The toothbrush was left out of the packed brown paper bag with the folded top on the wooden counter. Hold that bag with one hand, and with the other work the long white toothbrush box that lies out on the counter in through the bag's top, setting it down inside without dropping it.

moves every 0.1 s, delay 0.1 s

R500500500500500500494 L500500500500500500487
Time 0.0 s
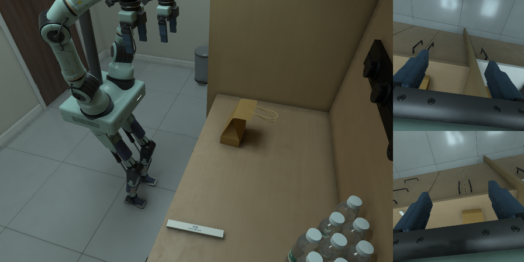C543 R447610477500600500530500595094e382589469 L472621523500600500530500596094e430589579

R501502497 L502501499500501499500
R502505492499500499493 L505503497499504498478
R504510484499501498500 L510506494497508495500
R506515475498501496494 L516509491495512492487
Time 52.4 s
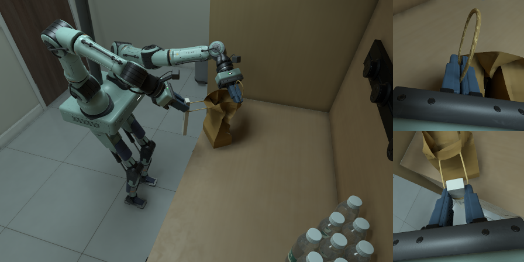C543 R490649439563573527528511405023e389593459 L543657453534554423408503462006e453642518

R503497501 L500499500
R507493502500500500500 L499498500
R511490503500501499500 L498498499
R514487504 L497497499
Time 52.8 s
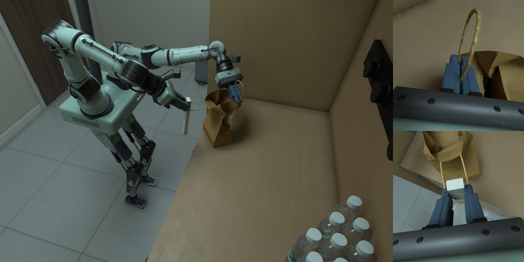C543 R492648439563573527528511405023e390594459 L542656453534554423408503461006e452642518

R516485505500501499500 L496497498
R516482505500501499500 L496497498
R515479505501502498500 L496497498
R512472503501502496500 L496497498
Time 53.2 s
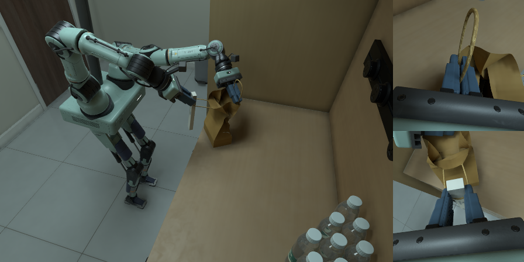C543 R497643440565572526527510404023e392594459 L541656452534554423408504461006e451642517

R510465502501503495500 L495497498
R507459501501504494500 L496497499
R506457501502504493500 L497498499
R505458501502504493500
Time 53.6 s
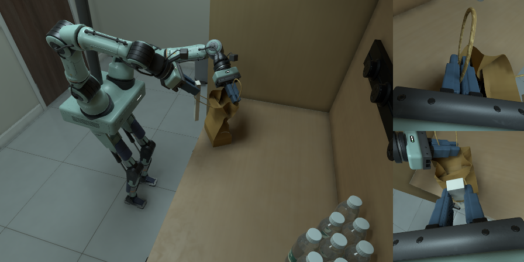C543 R501631441570568524523510403023e393594459 L540655452534554423408504461006e450641516

R505459501502504493500
R505461500501505493500
R505462501501505493500
R508465503501505493500
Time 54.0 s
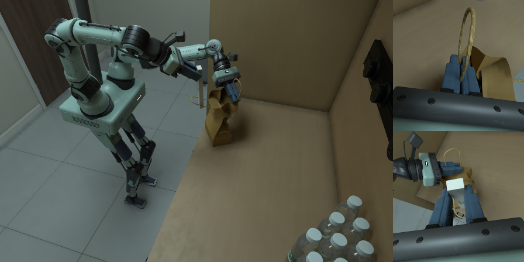C543 R502618441575562522520510403023e391593461 L540654452534554423408504461006e449641516

R512469505501505494500
R517477506501505494500
R520484507501505495500
R522493507
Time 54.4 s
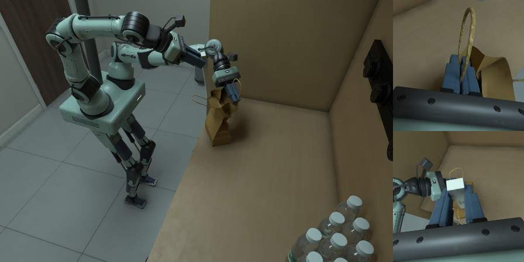C543 R507606443582555517514510402023e392593461 L539654452534554423408504461006e449641516

R522499508500503498500
R521506507500502499500
R518509506500502499500
R513509503
